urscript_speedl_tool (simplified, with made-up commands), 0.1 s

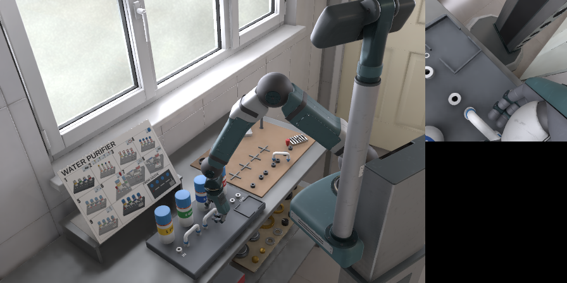R -71 1071 1087, -47 80 37, 63 60 -49, 32, tips 16 23 124, 22 70 125, 4 70 125. Base. Camera 1166, -4 57 82, 100 6 0

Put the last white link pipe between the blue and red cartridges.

speedl(in_tool([0.103, -0.023, -0.060, 0.01, 0.10, 0.14]), a=5)
rq_move(170)
set_thumb([0.000, 0.000, 0.000])
set_index([0.000, 0.000, 0.000])
set_middle([0.000, 0.000, 0.000])
set_base([0.000, 0.000, 0.00])
